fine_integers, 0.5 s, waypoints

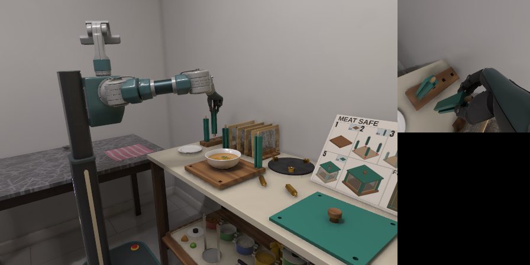R 657 -40 227, 1 0 -100, 92 38 1, 20, tips 15 30 125, 24 65 125, 6 64 126, -10 41 57, -21 41 51. Base. Camera -255 -1238 476, 54 81 -24, 82 -56 -5
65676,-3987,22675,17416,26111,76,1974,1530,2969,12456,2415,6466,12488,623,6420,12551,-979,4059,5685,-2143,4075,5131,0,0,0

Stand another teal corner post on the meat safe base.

55443,-11059,23450,12342,28901,41,499,1695,4821,11846,2305,5746,12272,618,5466,12229,-985,4168,5631,-2101,4079,5111,1,2,8
